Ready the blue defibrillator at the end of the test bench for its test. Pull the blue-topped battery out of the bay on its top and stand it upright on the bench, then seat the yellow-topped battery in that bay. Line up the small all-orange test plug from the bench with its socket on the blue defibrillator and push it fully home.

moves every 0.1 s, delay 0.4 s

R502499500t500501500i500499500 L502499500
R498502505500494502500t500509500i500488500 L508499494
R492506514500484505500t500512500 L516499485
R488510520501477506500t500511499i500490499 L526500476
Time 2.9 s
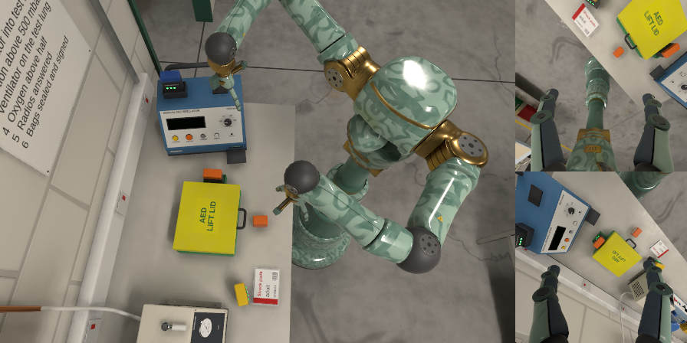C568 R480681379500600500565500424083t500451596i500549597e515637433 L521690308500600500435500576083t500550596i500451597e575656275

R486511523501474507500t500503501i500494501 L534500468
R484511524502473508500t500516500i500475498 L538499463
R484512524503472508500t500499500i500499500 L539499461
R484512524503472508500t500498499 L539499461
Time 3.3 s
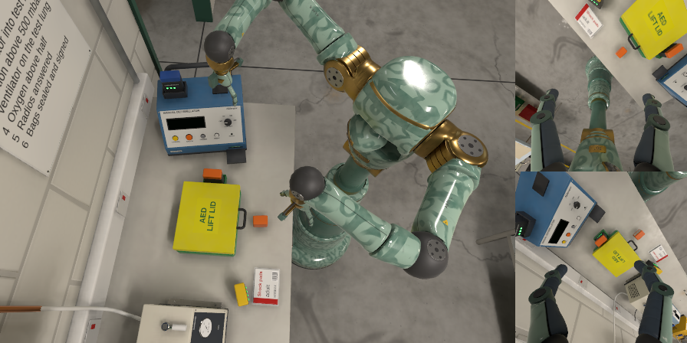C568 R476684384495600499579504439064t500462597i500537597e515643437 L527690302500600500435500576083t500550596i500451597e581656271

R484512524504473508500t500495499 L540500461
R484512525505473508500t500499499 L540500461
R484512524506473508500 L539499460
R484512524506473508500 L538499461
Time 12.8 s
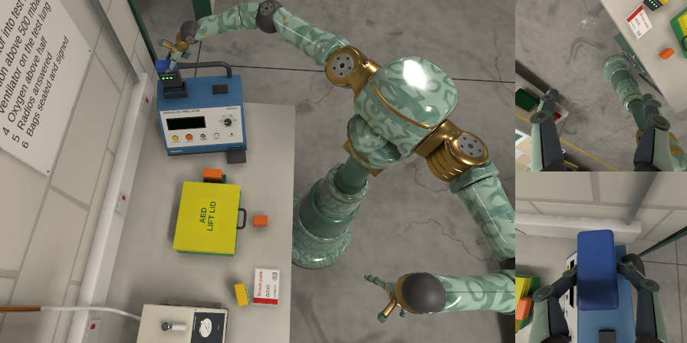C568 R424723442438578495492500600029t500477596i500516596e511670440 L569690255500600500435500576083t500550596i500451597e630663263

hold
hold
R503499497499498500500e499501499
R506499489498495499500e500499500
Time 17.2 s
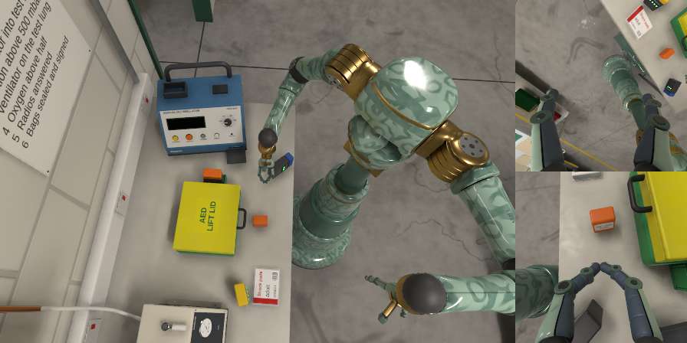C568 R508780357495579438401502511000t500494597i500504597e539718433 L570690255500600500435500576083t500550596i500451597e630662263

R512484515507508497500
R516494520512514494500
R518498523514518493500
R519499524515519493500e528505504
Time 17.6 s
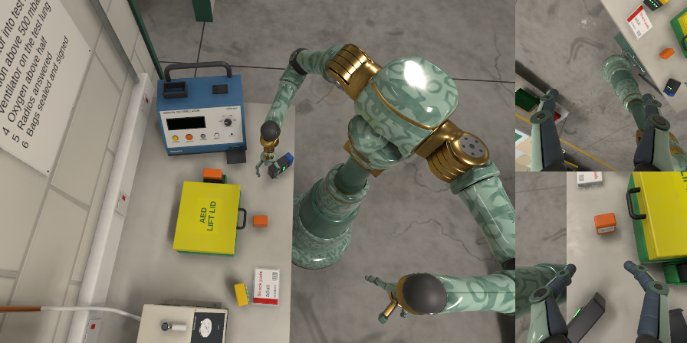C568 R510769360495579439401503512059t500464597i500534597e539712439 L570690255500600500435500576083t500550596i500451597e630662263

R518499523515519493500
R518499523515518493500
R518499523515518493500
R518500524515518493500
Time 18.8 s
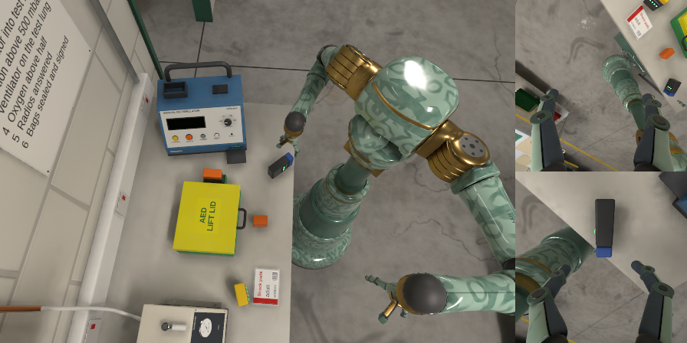C568 R531775387498600496434501575064t500462597i500537597e563716441 L570690255500600500435500576083t500550596i500451597e630662263

hold
hold
hold
hold
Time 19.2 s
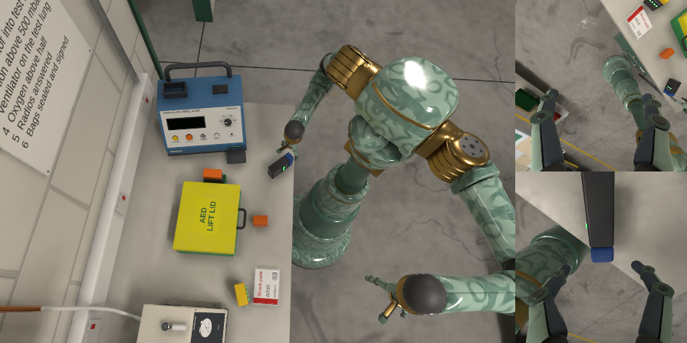C568 R532785388500600500438500578064t500462597i500537597e565719437 L570690255500600500435500576083t500550596i500451597e630662263

R499500501
R498500502
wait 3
R501515501
R502530501
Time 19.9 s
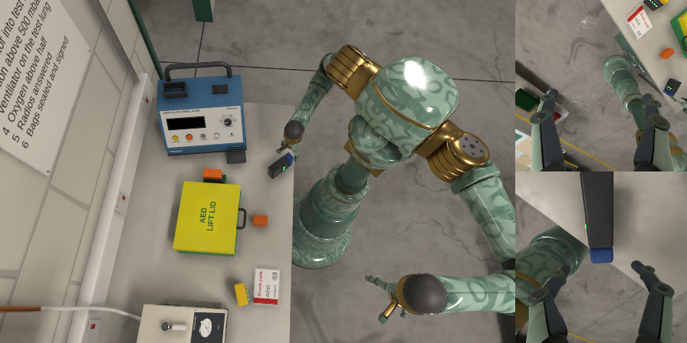C568 R532785389500600500438500578064t500462597i500537597e564719438 L570690255500600500435500576083t500550596i500451597e630662263

R502535501
R501532501
R501524501
R501515501
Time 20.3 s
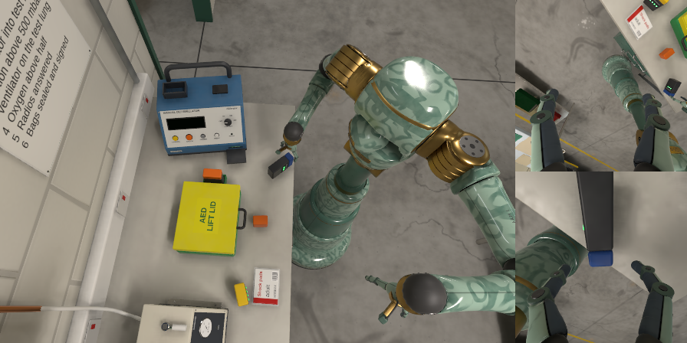C568 R532792389500600500438500578064t500462597i500537597e564721435 L570690255500600500435500576083t500550596i500451597e630662263

R501507501
hold
hold
R500499501
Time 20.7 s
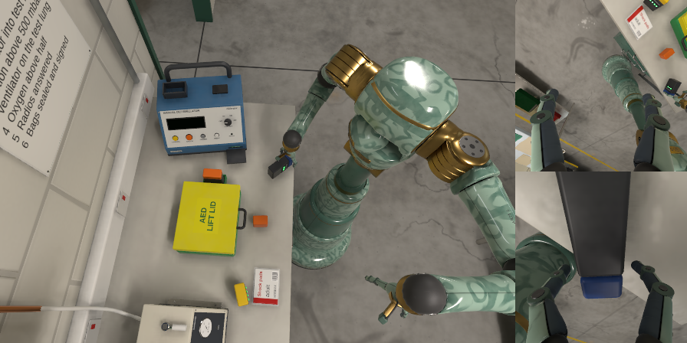C568 R532802389500600500438500578064t500462597i500537597e563724431 L570690255500600500435500576083t500550596i500451597e630662263

Rt500505500i500496500
hold
Ri500496500
Ri500496500
Rt500501500i500496500
Rt500502500i500496500
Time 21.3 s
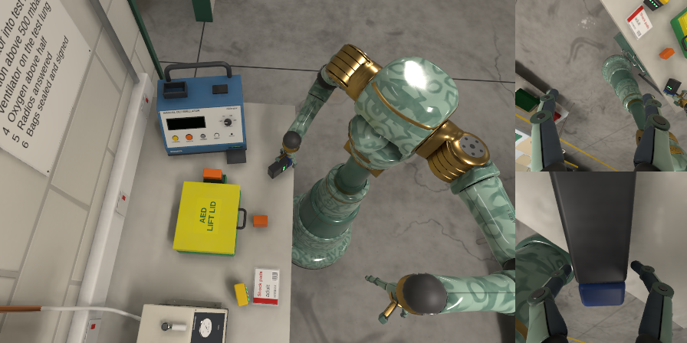C568 R532803389500600500438500578057t500466597i500534597e563724431 L570690255500600500435500576083t500550596i500451597e630662263

Rt500503500i500496500
Rt500503500i500495500
Rt500503500i500495500
Rt500503500i500495500
Ri500495500
Rt500503500i500495500
Rt500504500i500495500
Rt500505500i500499500
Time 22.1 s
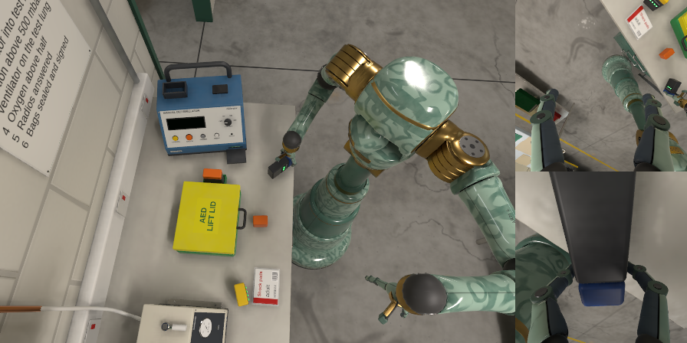C568 R532803389500600500438500578041t500472597i500524597e563724431 L570690255500600500435500576083t500550596i500451597e630662263

Rt500505500
Rt500505499
Rt500506499
Rt500507498i500490497
Rt500519493i500471487
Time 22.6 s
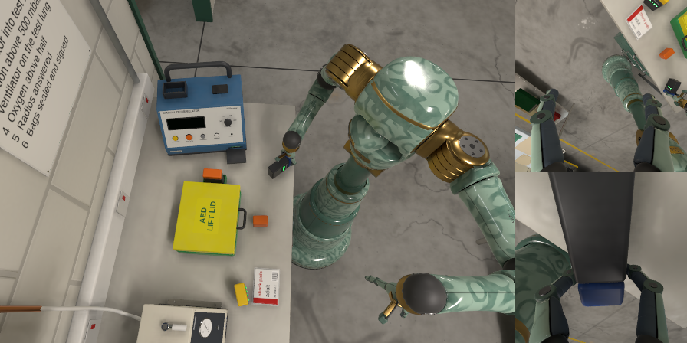C568 R532803389500600500438500578034t500478597i500522597e563724431 L570690255500600500435500576083t500550596i500451597e630662263

Rt500529485i500459473
R500499501500500499500t500532481i500458468
R498493499501500498500i500458468e499501498
R495487497502500498500
R494484495503500497500
R493483495503500497500
R493484494502500497500
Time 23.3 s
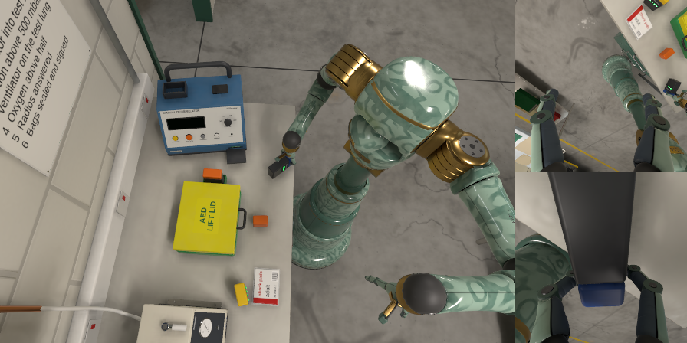C568 R532802389501600501438500578029t500481596i500520596e563724431 L570690255500600500435500576083t500550596i500451597e630662263

R492485494502500497500
R491486494502500497500
R491487493502500497500e485502495
R491488493502500497500e480501496
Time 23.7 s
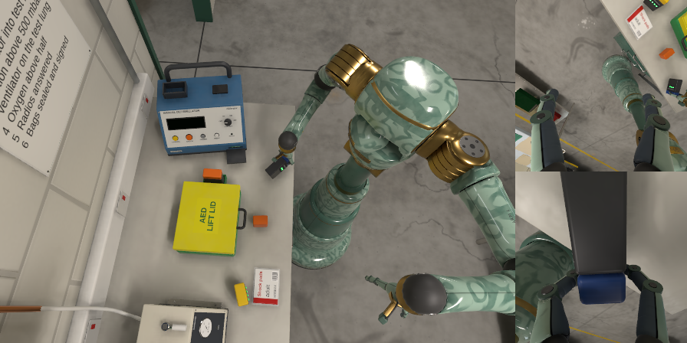C568 R529796386506600504438500578029t500481596i500520596e560725430 L570690255500600500435500576083t500550596i500451597e630662263

R490489493503500497500e481501494
R489490492502500497500e484503491
R489490491502500498500e482502491
R489491491502500498500e479500492
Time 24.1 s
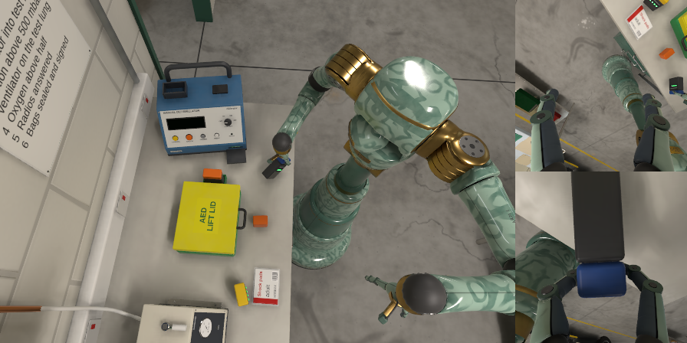C568 R525790383511599508438500578029t500481596i500520596e553725429 L570690255500600500435500576083t500550596i500451597e630662263

R490493492502500497500e482500490
R494495495e490501492
hold
hold
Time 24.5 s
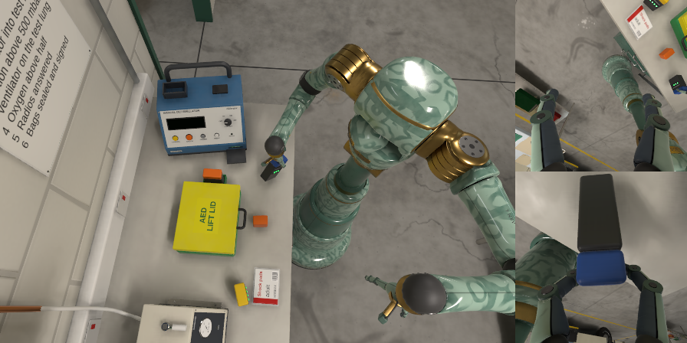C568 R520787379515598512438500578029t500481596i500520596e546726425 L570690255500600500435500576083t500550596i500451597e630662263

L501499501
R500498501
hold
R499495499503498499500
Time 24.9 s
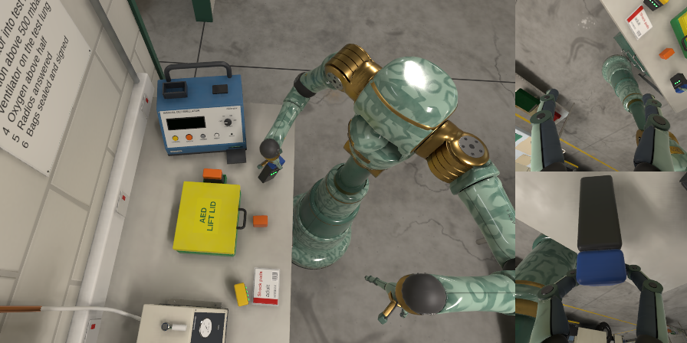C568 R518786378517598513438501578029t500481596i500520596e543726424 L570690255500600500435500576083t500550596i500451597e630662263

R498490497507494496500e481499491
R498489495510491493500e473497487
R497493495511490492500e473497482
R497497495511490493500e476498479
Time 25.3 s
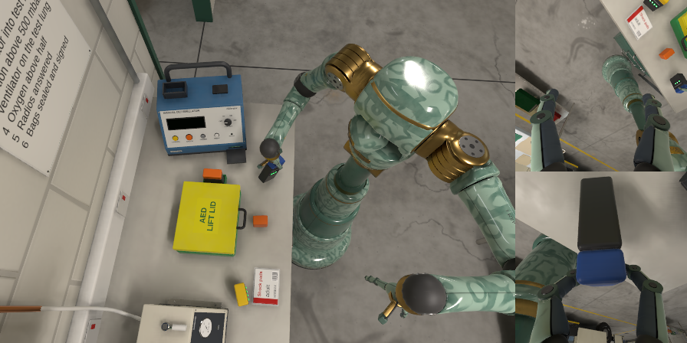C568 R518786378517597514437500578029t500481596i500520596e543726423 L569690255500600500435500576083t500550596i500451597e630662263

R497498495511491493500e479498478
R498498495511491492500e481498476
R498499494510490492500e483498475
R497499494510490493500e484498474
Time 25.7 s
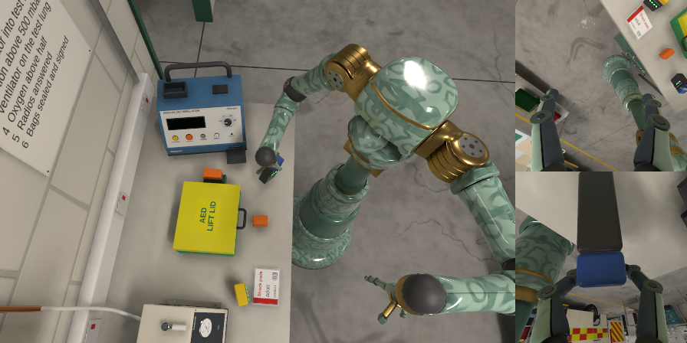C568 R517783375525591532426496568029t500481596i500520596e532725417 L569690255500600500435500576083t500550596i500451597e630662263

R497498495511491493500e486497473
R498498495511491493500e488497472
R498499495511490492500e490497471
R498499495511490492500e491497470
